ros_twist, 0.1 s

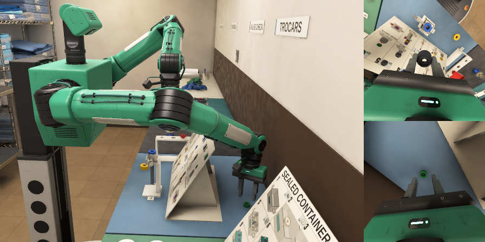R 714 -191 45, 1 0 -100, -87 50 -1, 39. L 422 -91 290, 0 0 -100, -42 91 0, 38. Base. Camera 487 -1124 623, -2 95 -31, 100 3 2

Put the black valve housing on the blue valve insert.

right_twist: {linear: {x: 0.000, y: 0.000, z: 0.000}, angular: {x: 0.00, y: 0.00, z: 0.00}}
right_gripper: {position: 0.039}
left_twist: {linear: {x: -0.151, y: -0.068, z: -0.154}, angular: {x: 0.00, y: 0.01, z: 0.19}}
left_gripper: {position: 0.028}
cmd_vel: {linear: {x: 0.000, y: 0.000}, angular: {z: 0.00}}
